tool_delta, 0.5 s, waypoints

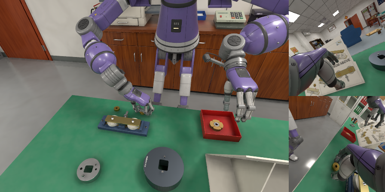R -34 518 501, 0 100 0, 97 0 -23, 36, tips 15 21 124, 24 72 125, 6 72 125, -10 40 66. L 259 362 333, -7 91 -41, -2 41 91, 66, tips 15 -6 124, 24 -87 126, 6 -87 125, -10 -40 66. Base. Camera 534, -3 65 76, 100 5 0

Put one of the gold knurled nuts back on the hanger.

R500500500500500500501t500500500i500500500m500500500r500500501 L500500500500500500499t500500500i500500500m500501500r500500500
